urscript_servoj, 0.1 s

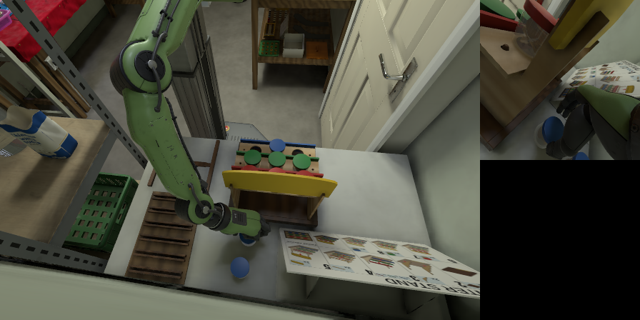R joints -51 75 58 34 60, 235 -656 70, 6 -13 -99, 98 22 3, 56, tips 15 11 125, 23 82 125, 6 82 125, -10 40 66. Torso joints 801. Base. Camera 281 -819 741, -14 50 -85, 98 18 -6
servoj([-0.8886, 1.3049, 1.0042, 0.5987, 1.0514])
rq_move(106)
set_thumb([0.015, 0.011, 0.125])
set_index([0.023, 0.082, 0.125])
set_middle([0.006, 0.082, 0.125])
set_ring([-0.010, 0.040, 0.066])
set_torso([0.801])
set_base([0.000, 0.000, 0.0000])

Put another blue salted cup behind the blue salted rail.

servoj([-0.8664, 1.2790, 1.0124, 0.5630, 1.0041])
rq_move(105)
set_thumb([0.014, 0.011, 0.125])
set_base([0.000, 0.000, -0.0003])
